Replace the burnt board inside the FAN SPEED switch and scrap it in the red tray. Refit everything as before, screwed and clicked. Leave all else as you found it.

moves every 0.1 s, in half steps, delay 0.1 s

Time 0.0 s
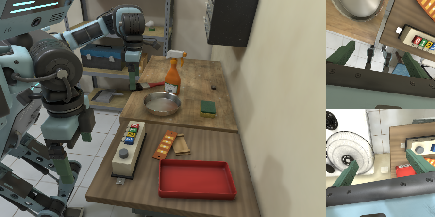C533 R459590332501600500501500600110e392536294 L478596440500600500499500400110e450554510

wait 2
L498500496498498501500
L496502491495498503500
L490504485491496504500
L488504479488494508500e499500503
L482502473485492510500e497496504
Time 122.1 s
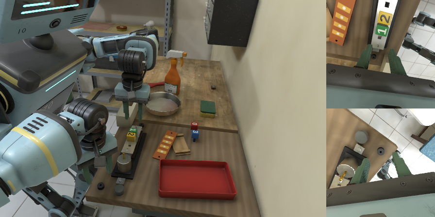C533 R461628352500600500419500442053e416579289 L480617403500600500401500513038e488567479

R500486500498534501500 L497498448
R501486502500534500500 L500498473
R501486502500534500500e501486502
R500486500500534500500
R500486500500534500500
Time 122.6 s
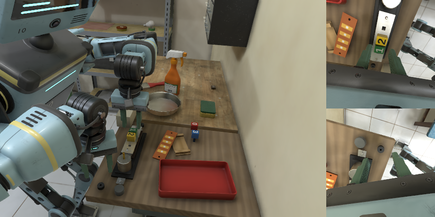C533 R461624352500600500404500471053e417576289 L480617396500600500401500514038e488567472

R500484500500536500500
R500484500500536500500 L500500500
R500486500500534500500
R500488500500532500500
R502490499500526500500
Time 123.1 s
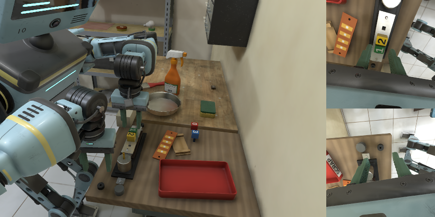C533 R461620352500600500400500504053e417575290 L480617396500600500401500514038e488567472

R502492499500518500500
R500496500500510500500
hold
hold
L500510500
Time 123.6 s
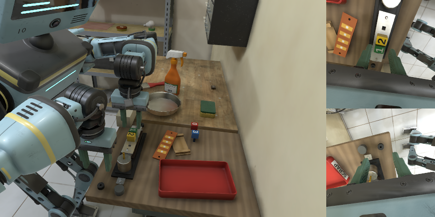C533 R461619352500600500401500514053e417574290 L480617396500600500401500514038e488567472

L500522500
R500500500 L500534500
L500542500e503518501
L502538499e502514499
L502526499e501510497
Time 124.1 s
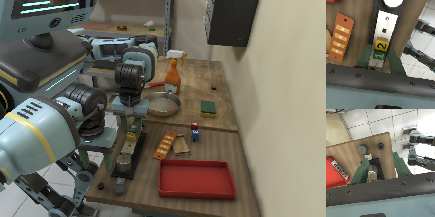C533 R461619352500600500401500513053e417574290 L480625396500600500401500514038e488571472

L499516498
L500508500
hold
L500500500
L500500500500500500482
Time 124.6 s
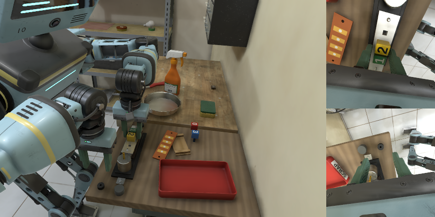C533 R461619352500600500401500513053e417574290 L480628396500600500401500514038e488573472

hold
hold
hold
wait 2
L500482500
R501500502 L498460501
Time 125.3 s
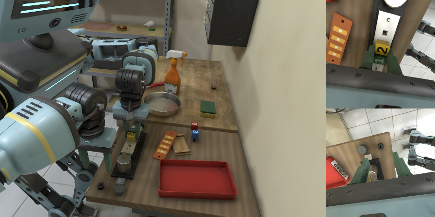C533 R461619352500600500401500513053e417574290 L480628396500600500401500514027e488572472

R506500513 L499442507
R512500530 L499436521
R523498551e551488531 L500452547
R531498569e568486545 L500476573
R537498582e572486556 L501492593e504496591
